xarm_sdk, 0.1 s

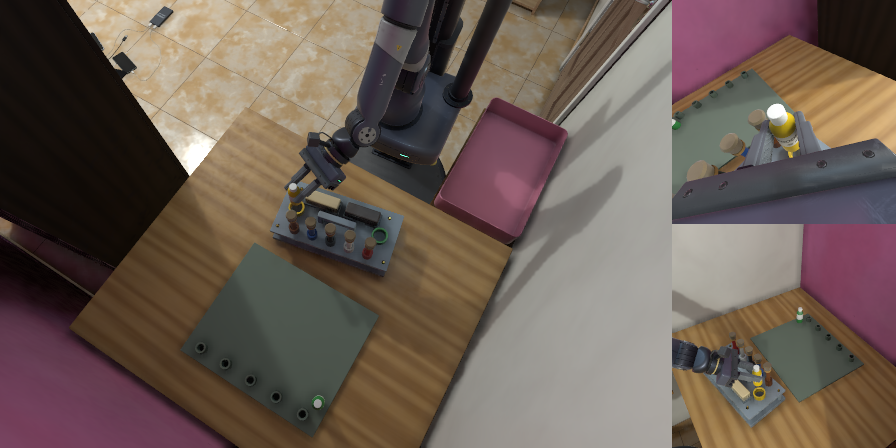R 486 -99 185, 75 -43 -51, -49 -87 1, 29. Base. Camera 824 168 1116, -31 -14 -94, -44 90 1
arm.set_servo_cartesian([485.5, -99.2, 184.6, 179.4, -59.3, -29.1])
arm.set_gripper_position(222)
base.move(0.0, 0.0, 0.0)

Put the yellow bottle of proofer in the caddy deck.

arm.set_servo_cartesian([482.4, -101.9, 159.6, 179.6, -59.4, -29.3])
arm.set_gripper_position(177)
base.move(-0.1, -0.1, 0.0)
